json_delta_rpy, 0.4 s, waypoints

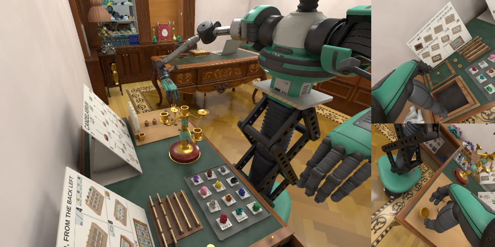R 370 -463 76, -1 0 -100, -19 98 0, 42, tips 15 18 124, 24 76 125, 6 75 125, -10 40 66, -21 40 59. L 394 430 315, 0 1 -100, -100 0 0, 96, tips 15 12 123, 21 -106 124, 4 -106 125, -13 -107 122, -28 -104 102. Base. Camera 734 544 579, -34 -77 -53, -91 41 0

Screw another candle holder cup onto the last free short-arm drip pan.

{"right": {"position": {"x": -1.7, "y": -0.6, "z": -43.1}, "rotation": {"roll": -0.1, "pitch": 0.1, "yaw": -0.1}, "thumb": {"thumb_x": 0.2, "thumb_y": 0.1, "thumb_z": 0.0}, "index": {"index_x": 0.5, "index_y": 0.3, "index_z": -0.1}, "middle": {"middle_x": 0.0, "middle_y": -0.1, "middle_z": 0.0}, "ring": {"ring_x": -0.1, "ring_y": 0.2, "ring_z": 0.0}, "little": {"little_x": 0.3, "little_y": 0.0, "little_z": 0.0}}, "left": {"position": {"x": 0.3, "y": 0.0, "z": -0.1}}}
